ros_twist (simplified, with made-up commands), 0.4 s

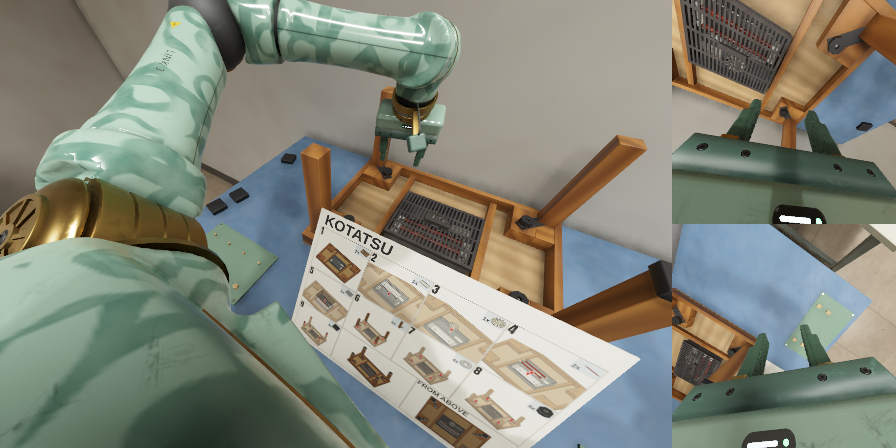R 551 -392 356, 20 -4 -98, -49 -87 -6, 45. L 566 281 263, 27 15 -95, -50 87 -1, 62. Base. Head 48 50. Camera 173 56 545, 43 48 -76, 74 -67 0

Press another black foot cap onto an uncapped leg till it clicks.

right_twist: {linear: {x: 0.000, y: 0.000, z: 0.000}, angular: {x: 0.00, y: 0.00, z: 0.00}}
right_gripper: {position: 0.045}
left_twist: {linear: {x: 0.000, y: 0.000, z: 0.000}, angular: {x: 0.00, y: 0.00, z: 0.00}}
left_gripper: {position: 0.062}
cmd_vel: {linear: {x: -0.058, y: 0.198}, angular: {z: -0.092}}
head: {pan: 0.00, tilt: 0.00}
